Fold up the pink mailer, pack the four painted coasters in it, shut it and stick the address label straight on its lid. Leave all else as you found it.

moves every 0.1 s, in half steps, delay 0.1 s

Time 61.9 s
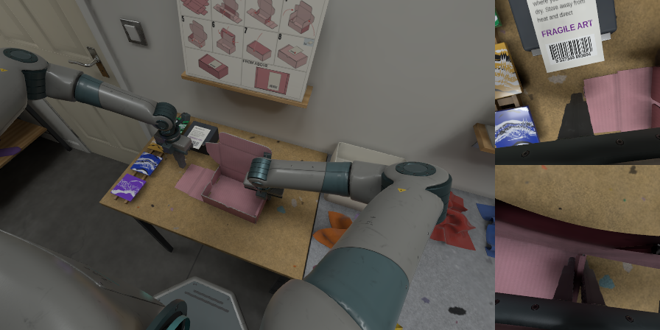C554 R519694354514596523594494467012e574589298 L434692386500600499592500461000e359581373

hold
L505506496
L506506495
L512506492
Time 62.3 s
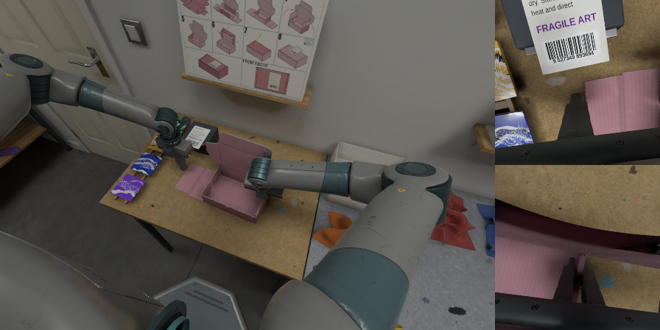C554 R519694354514596523594494467012e574589298 L433695386500600500592500461000e360583372

L514504491
L515494491
L510482493
L508468494497500495500
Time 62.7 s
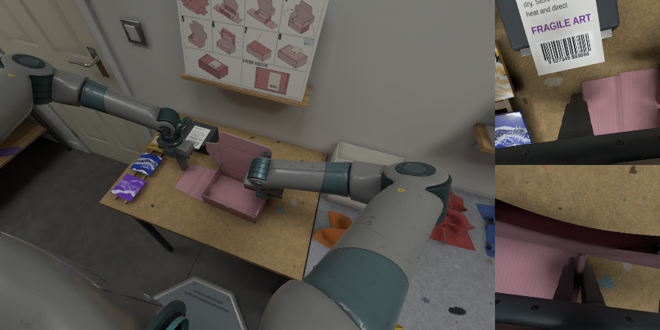C554 R519694354514596523594494467012e574589298 L435695386500600500592500460000e361583373

L512462492496500486500
L515456491495502474500e464492493
L519452489496502462500
L525444488498502453500
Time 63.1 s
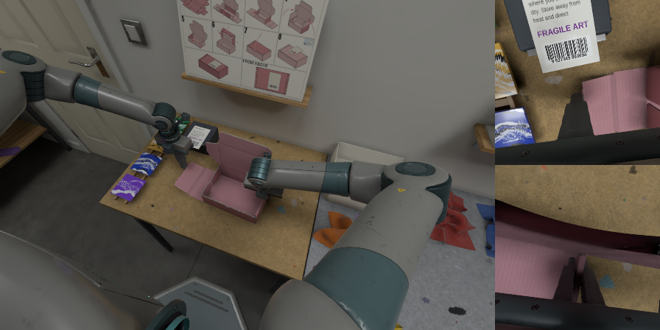C554 R519694354514596523594494467012e574589298 L435690386506600498592494460000e356580372

L531442486499504445500
L538440482499506441500
L544444480498508439500
L544454480496510440500
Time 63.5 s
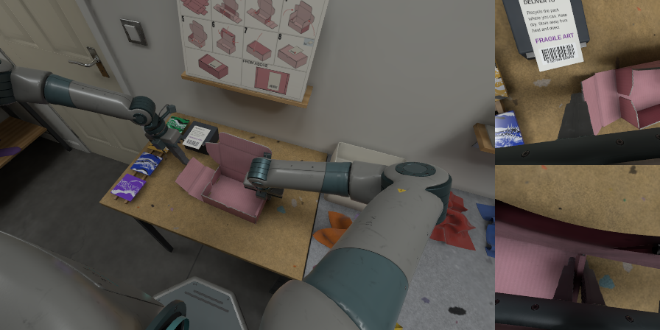C554 R519694354514596523594494467012e574589298 L440679384535594497585467459000e340580366

L544468482495510441526
L548484484492510449500e488562479
L552498485490508460540e514564491
L554510484494506477500
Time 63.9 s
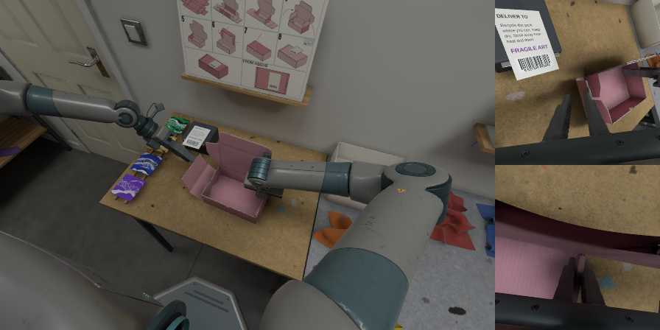C554 R519694354514596523594494467012e574589298 L448673381564576491566439456026e329587359

L555516481497502488522
L555518477
L558514473
L555514472
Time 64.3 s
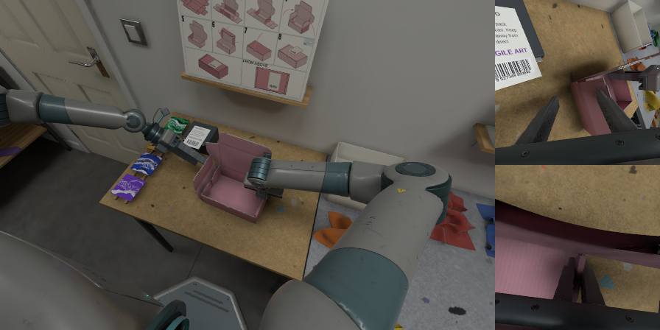C554 R519694354514596523594494467012e574589298 L457674378572568487558431456074e333593360

L555512472
L552514474
L551514472e564514523
L545512459
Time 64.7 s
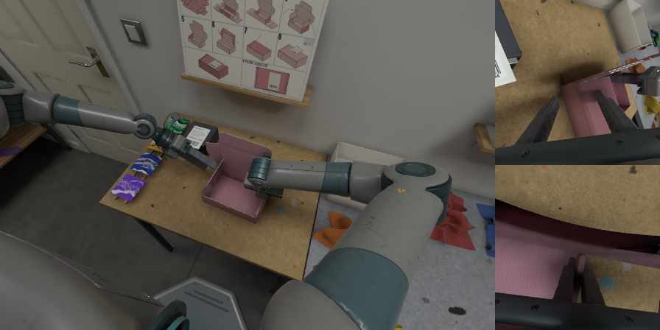C554 R519694354514596523594494467012e574589298 L466676374572568488558431456073e341594363

L540512448501502502500
L527514454504498514500e554508517
L515516475510494526500e554506517
L507514492516490534500
